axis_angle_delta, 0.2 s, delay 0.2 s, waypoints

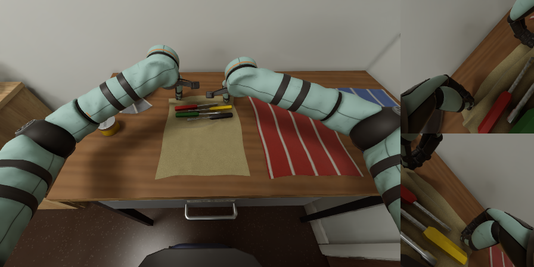R 645 -94 131, 6 -3 -100, 100 0 6, 0, tips 12 39 102, 14 47 104, 4 45 104. L 650 74 145, 1 0 -100, -100 0 -1, 0, tips 13 -41 103, 16 -47 105, 5 -39 104. Base. Head 0 39. Camera 211 0 525, 59 0 -81, 0 -100 0

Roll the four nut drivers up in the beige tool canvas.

right position: 0.0 0.0 -0.1; rotation: 0.32 0.94 -0.08 0.1; thumb: 0.4 1.9 -1.0; index: 0.2 -1.3 -0.6; middle: 0.0 -0.4 -0.2
left position: -0.4 0.0 0.2; rotation: -0.19 -0.97 0.15 0.9; gripper: 0.5; thumb: -0.1 1.1 0.1; index: 0.2 -0.1 0.0; middle: -0.1 -1.0 0.1
base: 0.0 0.0 0.0
